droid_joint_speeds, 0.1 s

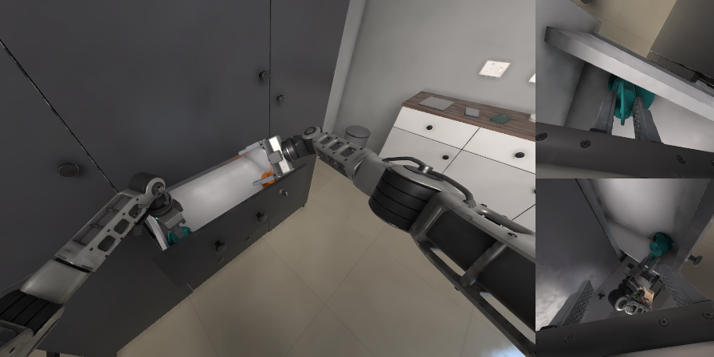R joints 73 -4 -79 22 137 -67 -150, 574 108 256, -10 88 -46, -47 -45 -76, 94. L joints 18 36 -16 90 -139 98 164, 425 333 89, -1 -3 -100, 50 87 -3, 24. Torso joints 443. Base. Head 6 42. Camera 123 8 623, 74 7 -67, 10 -100 0

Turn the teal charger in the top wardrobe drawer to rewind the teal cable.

[0.00, 0.01, 0.00, 0.01, 0.00, 0.00, 0.00, 0.15, -0.02, -0.04, 0.03, -0.04, -0.05, -0.03, 0.14, 1.00, 0.000, 0.000, 0.000, 0.00, 0.00, 0.00]
